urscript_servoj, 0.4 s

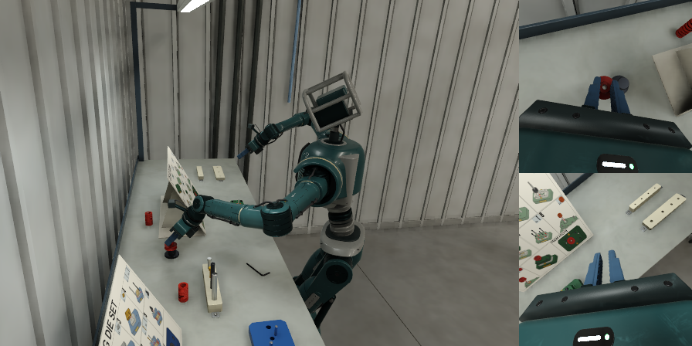R joints 123 60 -117 129 -122 65 78, 497 -225 223, 73 1 -69, 1 -100 -1, 13. L joints 83 83 -94 107 -116 47 35, 513 434 94, 62 2 -79, 0 -100 -2, 19. Torso joints 424. Base. Camera -120 1496 817, 27 -90 -35, -95 -31 6
servoj([2.1439, 1.0411, -2.0456, 2.2510, -2.1339, 1.1330, 1.3656]) # right
rq_move(225) # right
servoj([1.4568, 1.4457, -1.6444, 1.8675, -2.0215, 0.8219, 0.6036]) # left
rq_move(212) # left
set_torso([0.424])
set_base([0.000, 0.000, 0.0000])

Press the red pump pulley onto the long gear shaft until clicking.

servoj([1.4665, 1.4248, -1.5830, 2.0518, -1.9197, 0.8640, 0.4353]) # left
rq_move(254) # left
set_base([0.000, 0.000, -0.0003])
